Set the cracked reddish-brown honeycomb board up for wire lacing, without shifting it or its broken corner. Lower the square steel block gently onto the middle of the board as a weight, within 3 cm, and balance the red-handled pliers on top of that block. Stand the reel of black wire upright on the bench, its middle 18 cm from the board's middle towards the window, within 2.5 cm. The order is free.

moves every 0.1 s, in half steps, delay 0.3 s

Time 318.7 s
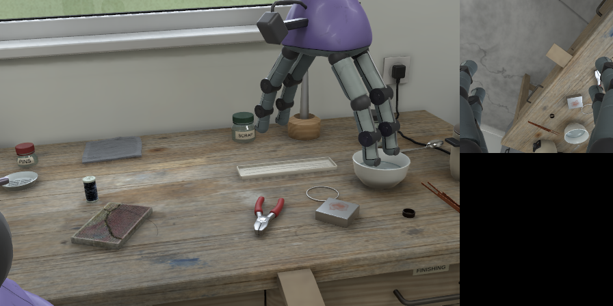C523 R524546377500600500432500573126t518426647i518574647m482574647r482426647e452464342

hold
R502504506t500506500i500494500m500494500r500506500
R504508515t500512500i500489500m500489500r500511500
R509518531i500489500m500489500r500511500
R514530550500498500500t500509499i500489499m500489499r500511499
R519540566500494500500t500506500i500489500m500489500r500511500
R524548575500494500500t500506500i500489500m500489500r500511500
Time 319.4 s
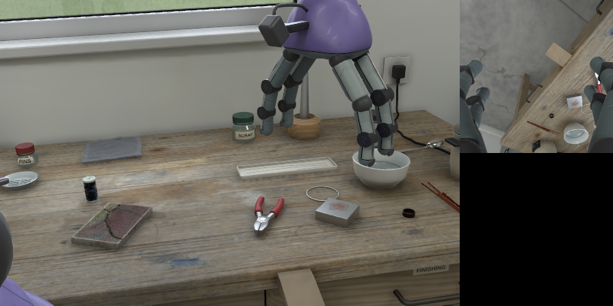C523 R525549381500600500432500573111t518437647i518564647m482564647r482436647e454464344

R526550581500494500500t500506500i500495500m500495500r500505500
R524552583502492499500t500507500i500496500m500496500r500504500
R523552581502492499500t500500501i500494500m500494500r500506500
R523550581502494499500t500512501i500474498m500474498r500526498
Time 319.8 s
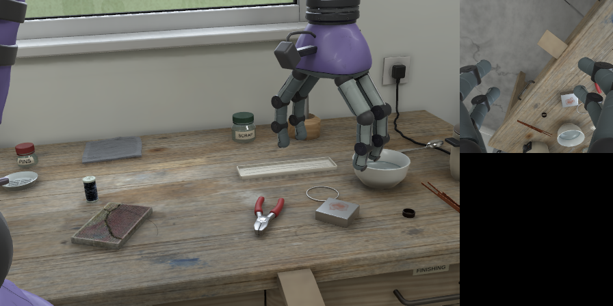C523 R531559397499600499428500570092t518444647i518552647m482552647r482448647e466469353

R524552583502494499500t500501500i500499500m500499500r500501500
R523554581500492500500t500509499i500493500m500493500r500507500
R523554578500492500500t500497499i500513500m500513500r500487500
R523554578502492499500
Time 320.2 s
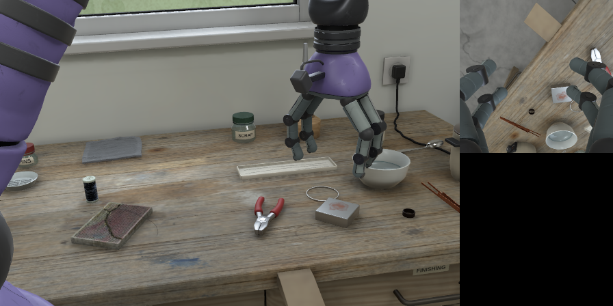C523 R536570415500600500425500566068t518453648i518537646m482537646r482463646e478477365

R523556578502494499500
R523558578502494499500
R521560575502492499500
R519560569502492499500
